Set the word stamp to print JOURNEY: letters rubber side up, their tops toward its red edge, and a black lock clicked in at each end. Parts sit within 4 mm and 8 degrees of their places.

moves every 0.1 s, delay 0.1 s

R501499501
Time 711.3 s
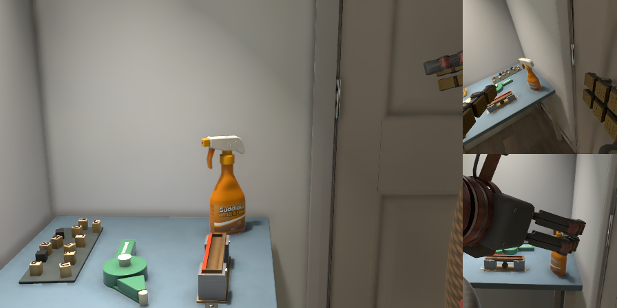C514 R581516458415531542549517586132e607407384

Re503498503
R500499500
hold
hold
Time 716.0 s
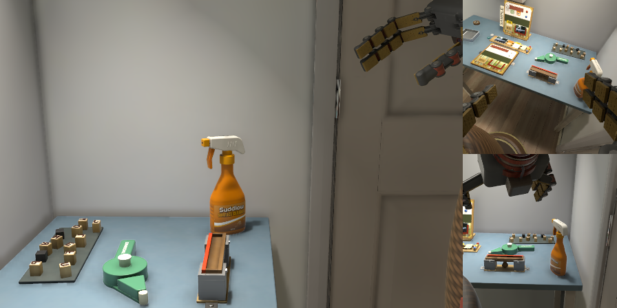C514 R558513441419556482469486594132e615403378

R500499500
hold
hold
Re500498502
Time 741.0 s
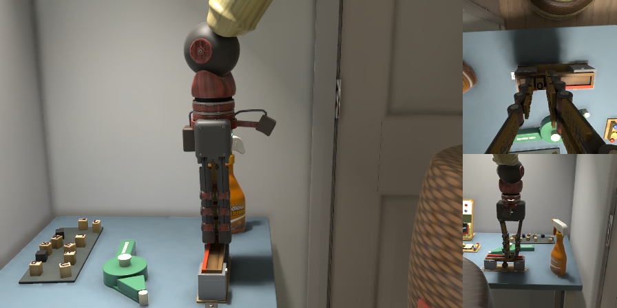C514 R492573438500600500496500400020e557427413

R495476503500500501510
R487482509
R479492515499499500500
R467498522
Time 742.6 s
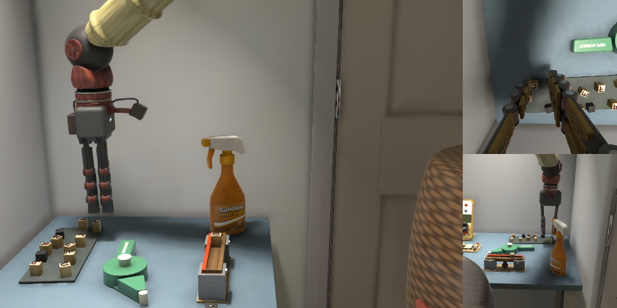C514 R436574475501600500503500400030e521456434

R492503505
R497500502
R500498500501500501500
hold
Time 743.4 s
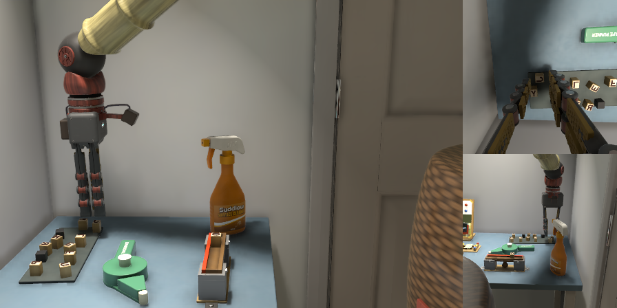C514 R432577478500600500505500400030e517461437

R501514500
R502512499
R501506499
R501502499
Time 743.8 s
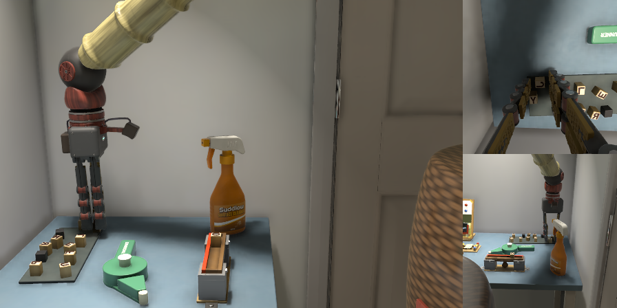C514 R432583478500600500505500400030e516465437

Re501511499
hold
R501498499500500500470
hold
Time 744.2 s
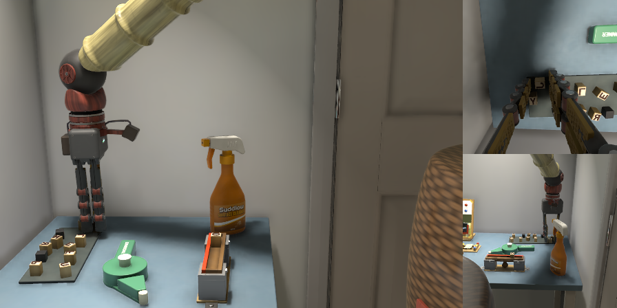C514 R432584478500600500505500400030e516467437

hold
R501497500
hold
hold
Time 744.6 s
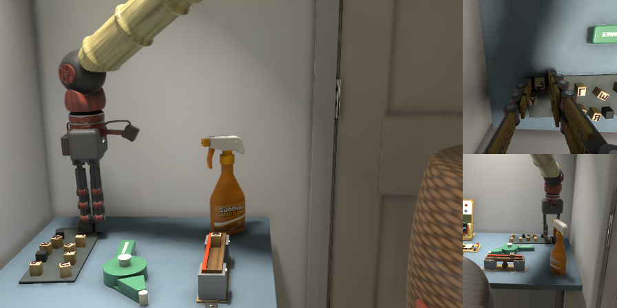C514 R432584478500600500505500400026e516467437

hold
hold
hold
hold
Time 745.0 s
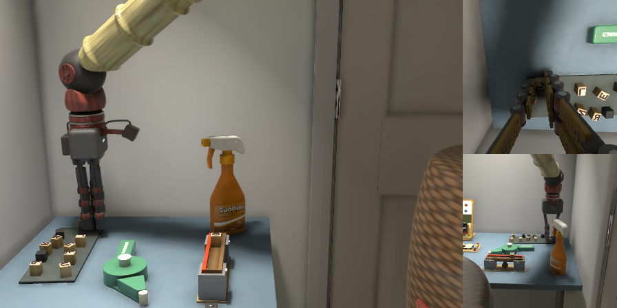C514 R432584478500600500505500400016e516467437

hold
hold
R501492499
R502485499
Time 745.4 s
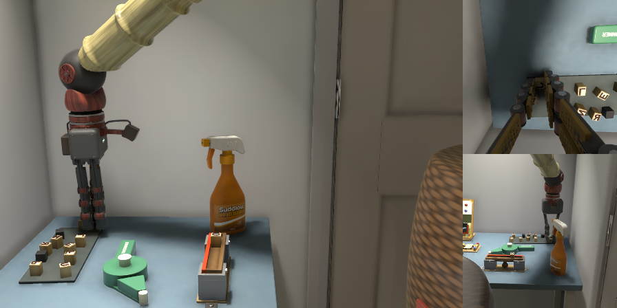C514 R432584478500600500505500400015e516467437

R503473499e503491498
R506465497500499500500e507484495
R513463492500495500500e512478493
R522468487500490500500
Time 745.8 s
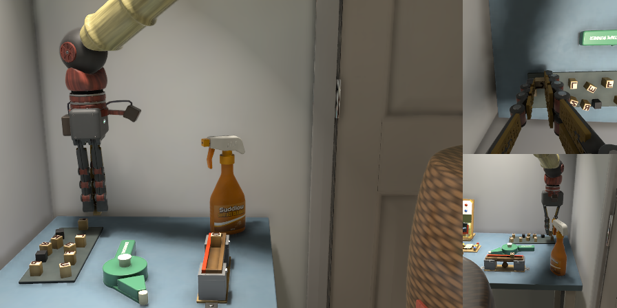C514 R434572477500600500507500400015e519460436

R535479480500483500500
R543487475500476500500
R548494473500471499500
R548497473500469499500
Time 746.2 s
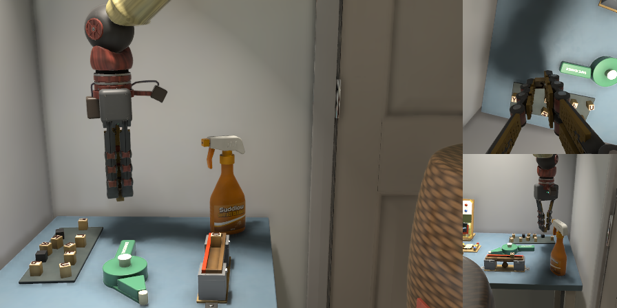C514 R449565468499600501535501406015e530445430

R548499472501468500500
R548499472502468501500
R548499473502468502500
R547499474502468503500
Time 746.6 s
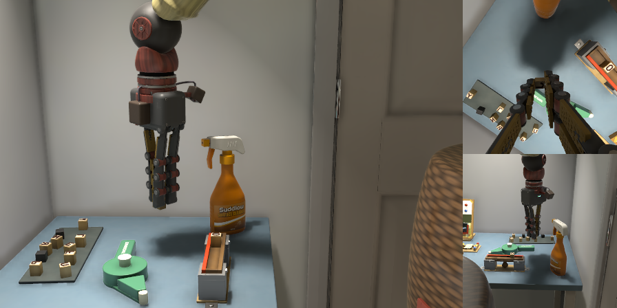C514 R469565456496600503574505432015e545433421

R544500475502468504500
R539501477502468505500
R532502481501472505500
R525503486501476504500
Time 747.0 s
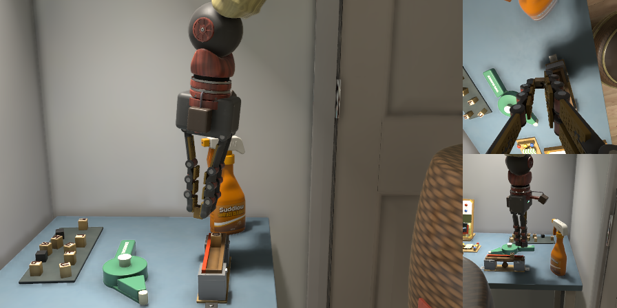C514 R487566446487599503596513474015e561425414

R516503491501483503500
R509502494500489502500
R505500497
hold
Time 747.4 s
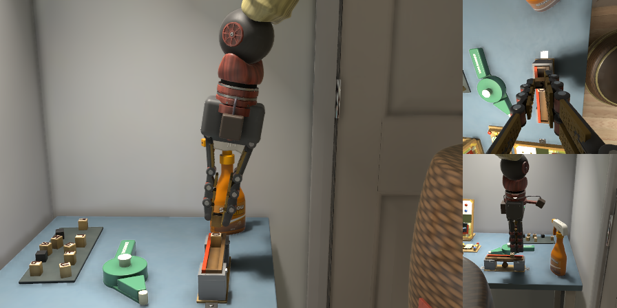C514 R493568443483598501598517496015e568424411

R501498500
hold
R501499500
R501503500
R501507500
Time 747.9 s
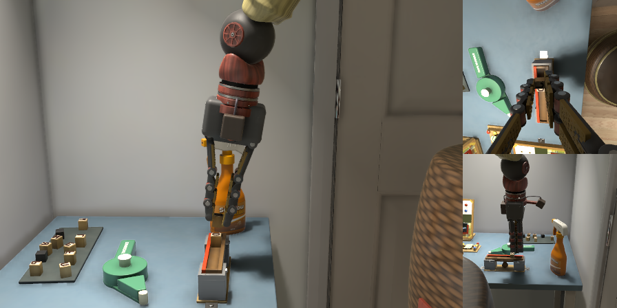C514 R493568443483599501598517496015e568423412

R501508500
R500506500
R500504500
R500503500
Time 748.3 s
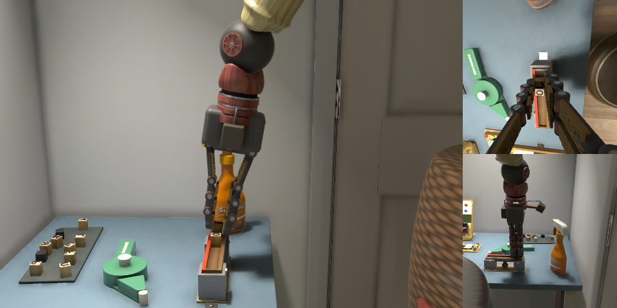C514 R493572443483599501598517496015e567425412

R500502500
R501501499
R503500499
R504500499500500499500
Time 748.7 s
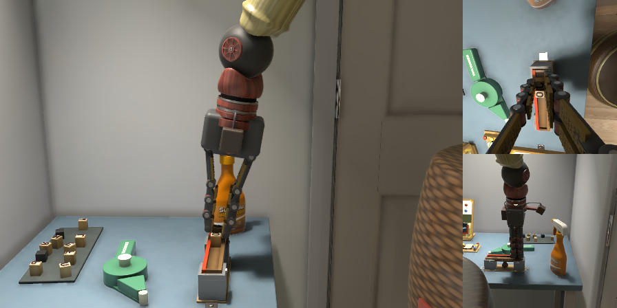C514 R492573443483599501598517496015e566426413

R501500499500500494500e489504502
R499501498499500488500
R498501497499500488500
R499501497500500492500
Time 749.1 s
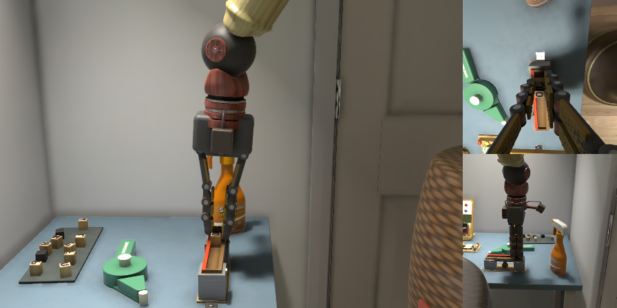C514 R492574442494600500600506495015e561427414

R500500497501500496500
R501500497
hold
hold
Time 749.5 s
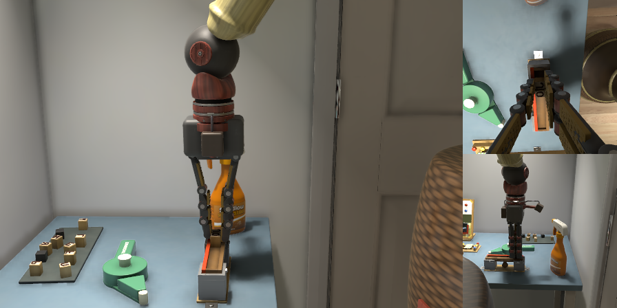C514 R491574442500600501600500495015e557429414

R501500499
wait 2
R501500499499500500510
R501500499499500500508
hold
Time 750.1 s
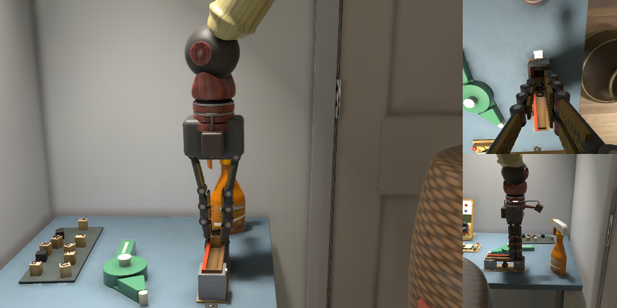C514 R491574442500600501600500495015e557429414

hold
hold
hold
R500496500
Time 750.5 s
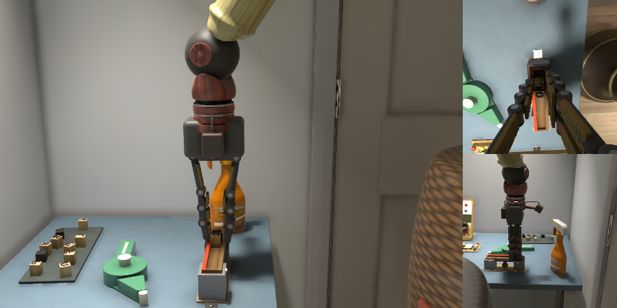C514 R492575441500600500600500495023e557429414

R501491500
R500485500
R498479499
R494476498500499500507
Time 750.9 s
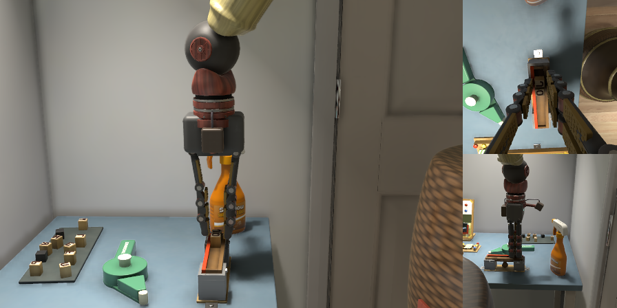C514 R491572442500600500600500495023e558428414

R484482497500497500500
R472491495500495500500
R459498493500493500500
R451501492500491500500
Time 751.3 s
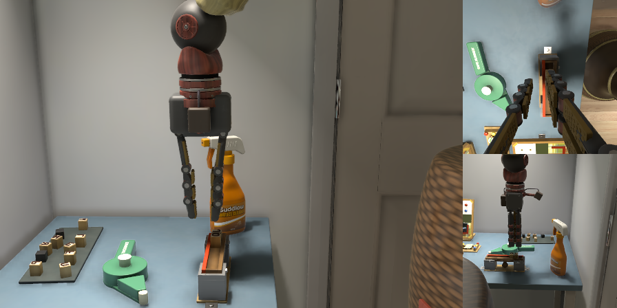C514 R484565440500600500600500499024e556426413

R447502491500489500500
R447504491500489501500
R446506490500489501500
R448508491500489501500
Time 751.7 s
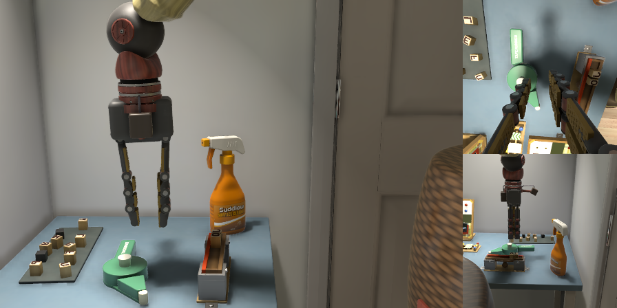C514 R462567437501600500599499514030e541433414

R451510491500489501500
R456512492500490502500
R465512494500490502500
R474510496500491502500
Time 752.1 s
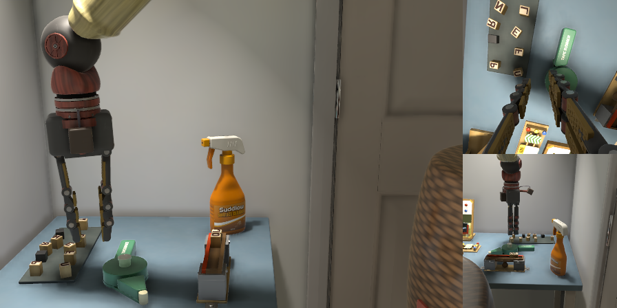C514 R440572433501600500595499530030e525445413

R483507497500493501500
R490504497500496501500
hold
hold
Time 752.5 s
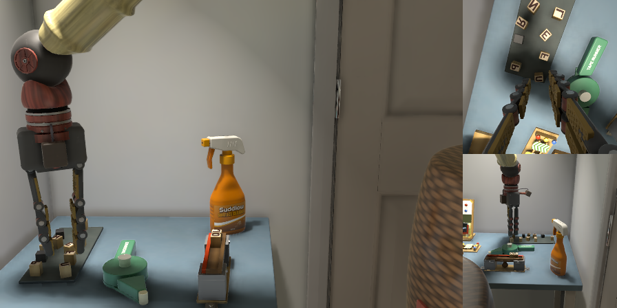C514 R431576432501600500592499539030e519452413

R501498500
hold
R501499500
R502503500500499500500
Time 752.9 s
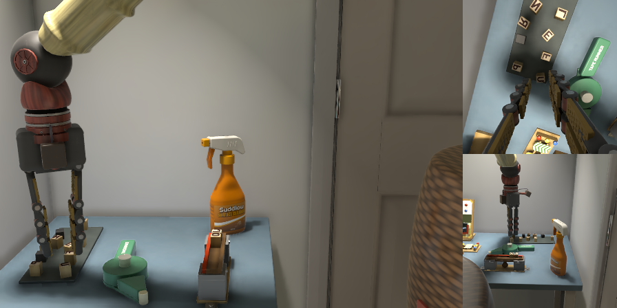C514 R431576432500600500592500540030e519452413

R502507499
R502512499500499500500
R502514499
R502512499
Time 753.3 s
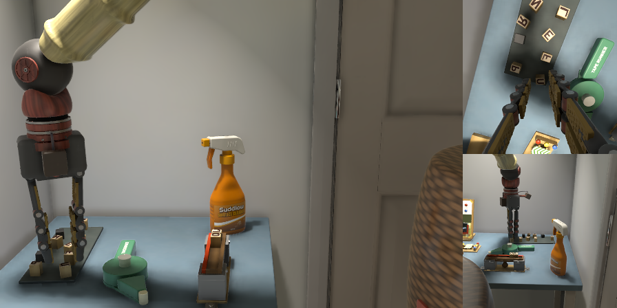C514 R431579432500600500591500541030e518454413

R501507499500500501500
hold
R502499500
hold
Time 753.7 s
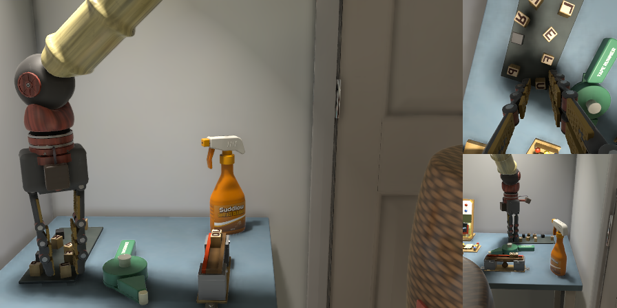C514 R431584432500600500591500541030e517456414

R501498499500500500470
hold
hold
hold
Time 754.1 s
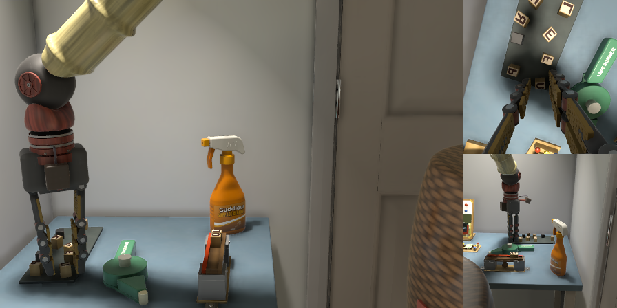C514 R431584432500600500591500541030e517456414

hold
R501498500
hold
hold
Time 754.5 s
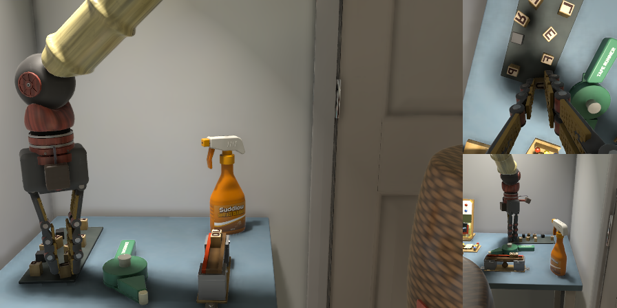C514 R431584432500600500591500541016e517456414

hold
hold
R501496499
R501494499
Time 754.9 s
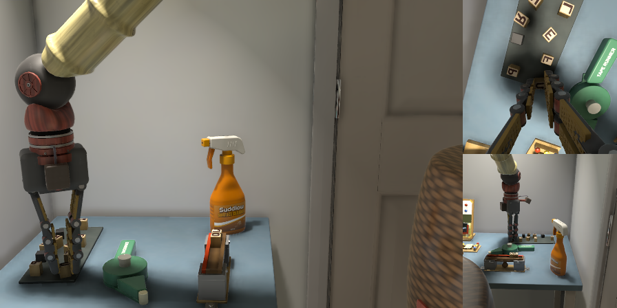C514 R431584432500600500591500541015e517456414

R501489499
R502485500
R502479500
R503476500
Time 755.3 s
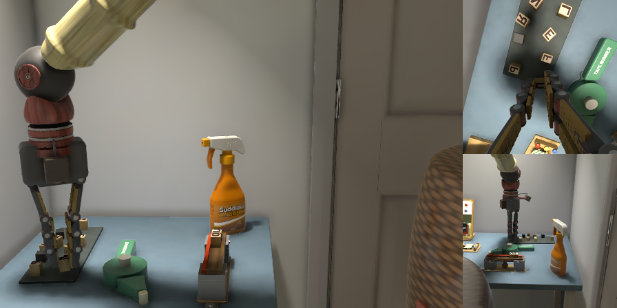C514 R431580432500600500591500541015e518454413

R505474500500504500500
R509476500500509500500
R515479500500516499500
R521483499500524499500
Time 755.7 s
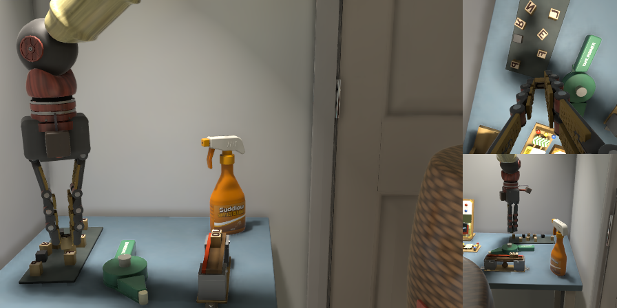C514 R433570432499600500594501535015e522447413

R526486500500533500500
R530490500501541500500
R532494500501548499500
R532497500500552499500
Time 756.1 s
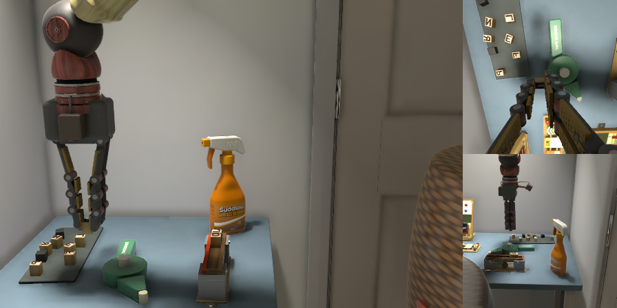C514 R444565432499600500599501489015e530438412

R532498501500554500500
R534499501501554500500
R534498500502554500500
R533498500503554501500
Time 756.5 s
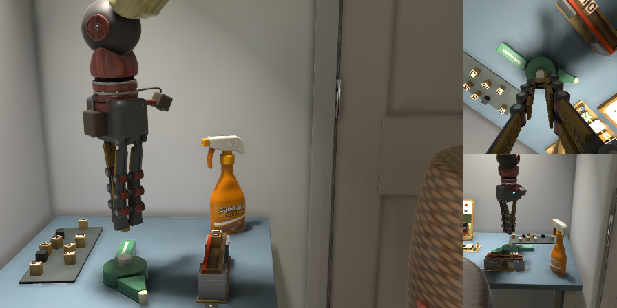C514 R458565433499600501562501422015e538432412

R532499501504554500500
R532499501504554499500
R531500500504554498500
R530500500504554498500
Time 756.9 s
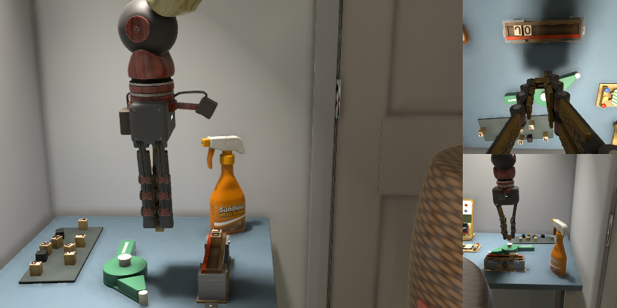C514 R471565433500600505487505401015e546427410

R527500500504554498500
R524500500504553497500
R520501500503550496500
R517502500502546496500
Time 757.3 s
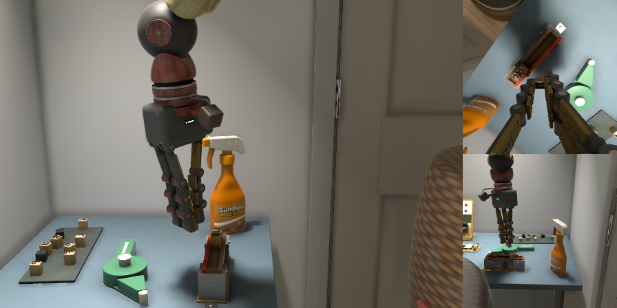C514 R483566433509599507421511440015e549425409

R514502500501538497500
R511501500501530497500
R508500499500520498500
R505500499500512499500
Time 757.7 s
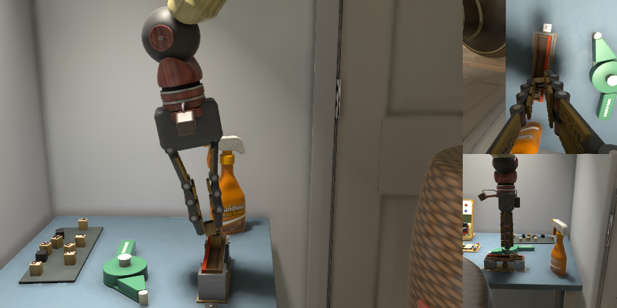C514 R489568433516599501402516493015e548426411

hold
hold
R501498500500500500500
hold
R501499500
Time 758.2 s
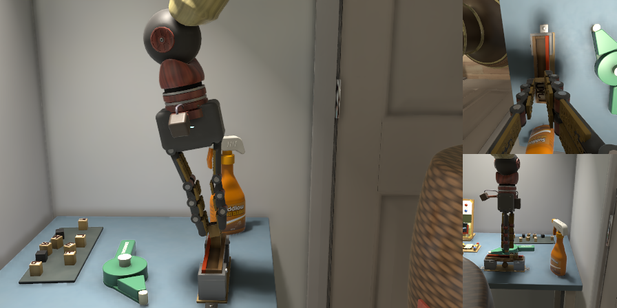C514 R490568433517598499402517504015e548426412

R501503499
R501506498
R501508498
R501507499
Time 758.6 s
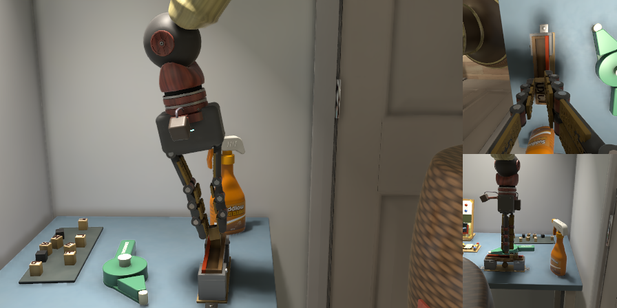C514 R490570433518598499402518504015e547427412

R501505499
R502502500
R502501500
R501501500
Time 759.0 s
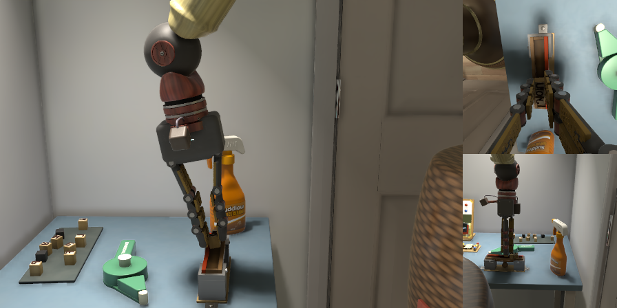C514 R490572433517598499402517504015e546428413

R499501499
R498500499500500501500
R501499500501500507500
R503499502501501513500
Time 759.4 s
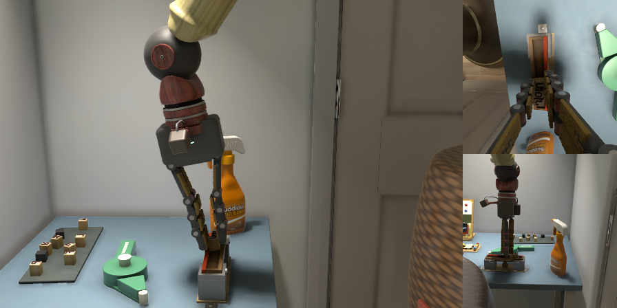C514 R490574433517598499402517504015e546429413

R504499503501501513500
R503499504500500509500
R502501502
R501502502
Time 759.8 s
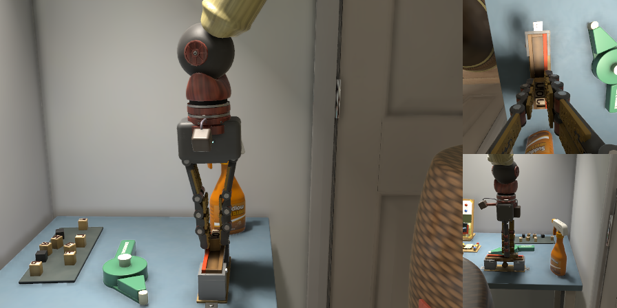C514 R491574434501600500400501505015e554426412

hold
hold
R501500500500500500510
R501500500500500500508
hold
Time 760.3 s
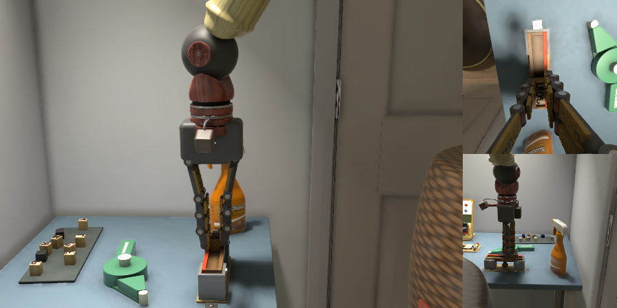C514 R491574434500600500400500505015e554426412

hold
R501500500
hold
R502497499
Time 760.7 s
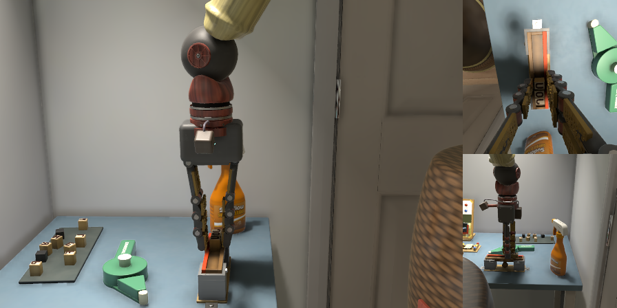C514 R491575435500600500400500505023e554426412

R501493499
R501487500
R499480500
R496475501500500500507
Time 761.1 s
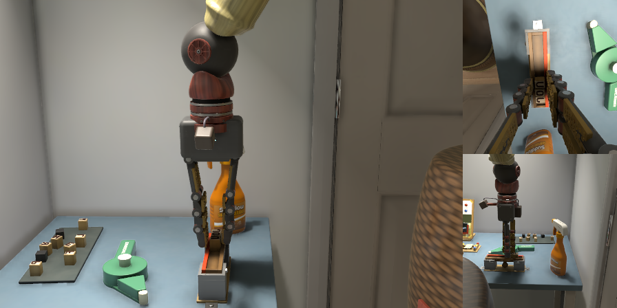C514 R491573434500600500400500505023e555425412

R488481503
R478490505500501500500
R466496508500502500500
R457499510500502500500
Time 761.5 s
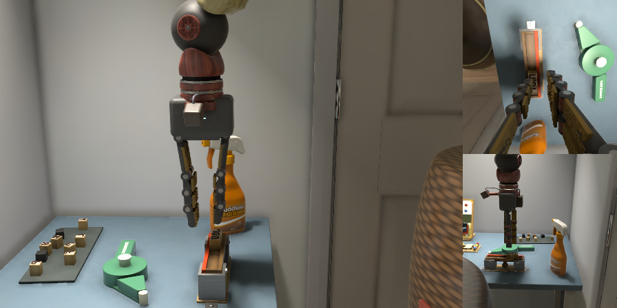C514 R486565436500600500400500505026e555422412

R452500511500503500500
R451501511500503501500
R451501511501503501500
R451502511501503501500
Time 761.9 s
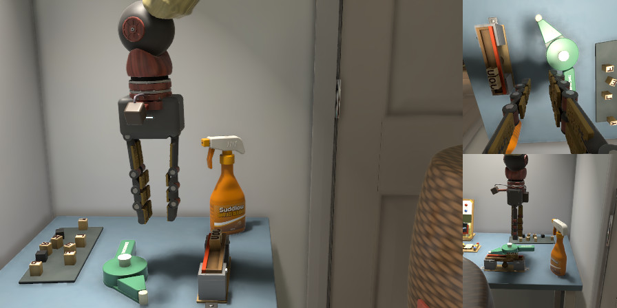C514 R465566441501600499400501509030e541430416

R450504511500503501500
R450506512500503501500
R451507512501504502500
R452508511501504502500
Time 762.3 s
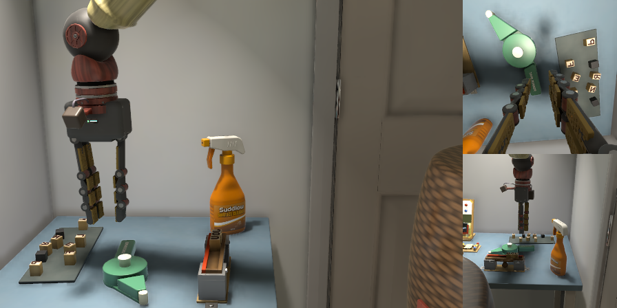C514 R444568446501600499401501514030e526441420

R456509509500503501500
R462510508500503501500
R470509507
R477507506501502502500
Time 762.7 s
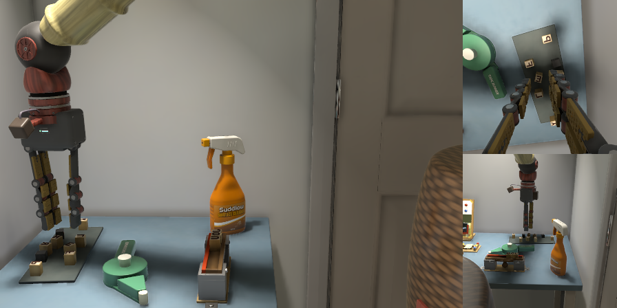C514 R424573450501600499402501519030e513456423

R485504504
R492502501500501501500
R497500500
hold
